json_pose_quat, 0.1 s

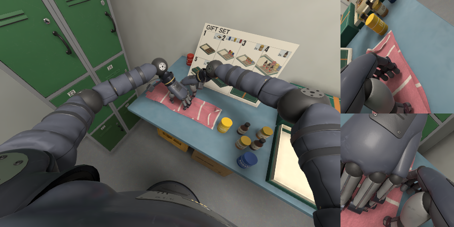R 630 50 24, -1 0 -100, 30 95 0, 61, tips 15 9 124, 21 84 126, 4 84 125, -12 85 122, -27 87 109. L 544 77 25, 10 -3 -99, 31 95 0, 61, tips 15 -9 125, 21 -85 126, 4 -84 125, -12 -84 122, -27 -87 109. Base. Head 14 55. Camera 121 17 549, 56 14 -82, 24 -97 0
{"right": {"position": [0.630, 0.050, 0.024], "rotation": [0.003, -0.151, -0.988, 0.001], "gripper": 0.061, "thumb": [0.015, 0.009, 0.124], "index": [0.021, 0.084, 0.126], "middle": [0.004, 0.084, 0.125], "ring": [-0.012, 0.085, 0.122], "little": [-0.027, 0.087, 0.109]}, "left": {"position": [0.544, 0.077, 0.025], "rotation": [0.050, 0.156, 0.986, -0.010], "gripper": 0.061, "thumb": [0.015, -0.009, 0.125], "index": [0.021, -0.085, 0.126], "middle": [0.004, -0.084, 0.125], "ring": [-0.012, -0.084, 0.122], "little": [-0.027, -0.087, 0.109]}, "base": [0.000, 0.000, 0.000], "head": [0.246, 0.960]}

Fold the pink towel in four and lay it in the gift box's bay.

{"right": {"position": [0.629, 0.049, 0.013], "rotation": [0.003, -0.151, -0.988, 0.002], "thumb": [0.015, 0.008, 0.124], "little": [-0.027, 0.087, 0.110]}, "left": {"position": [0.544, 0.077, 0.013], "rotation": [0.051, 0.155, 0.986, -0.010], "ring": [-0.012, -0.085, 0.122]}}
